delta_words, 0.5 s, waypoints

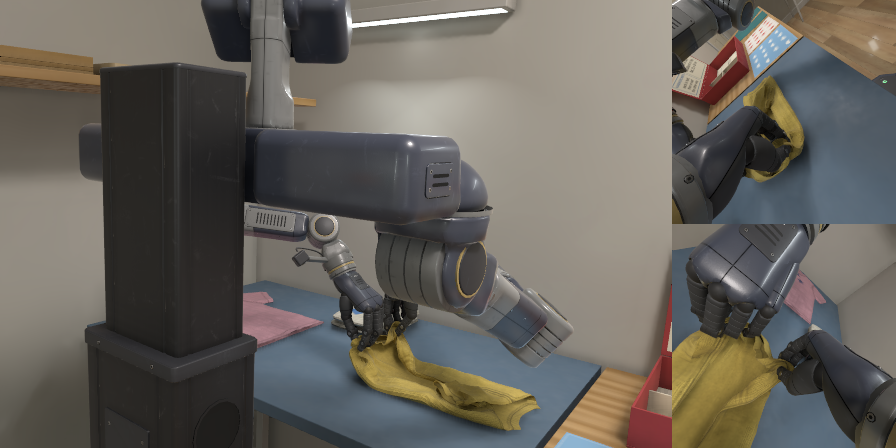R 151 414 1176, -4 100 2, -79 -5 61, 0, tips 17 49 120, 24 60 125, 4 58 124, -12 54 121, -28 55 109. L 57 409 1091, -2 100 2, -79 -3 61, 0, tips 14 -47 121, 18 -60 126, 3 -57 125, -12 -51 122, -28 -53 110. Base. Camera 484, 1 16 99, 100 -4 0

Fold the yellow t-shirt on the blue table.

R right 30 up 24 near 21 tipaway 2 tipleft 2t502521488i496481492m500492496r500500500l500500500 L right 34 up 27 near 27 tipaway 0 open 1t505475486i502523490m501510495r500500500l500501500 B500500500
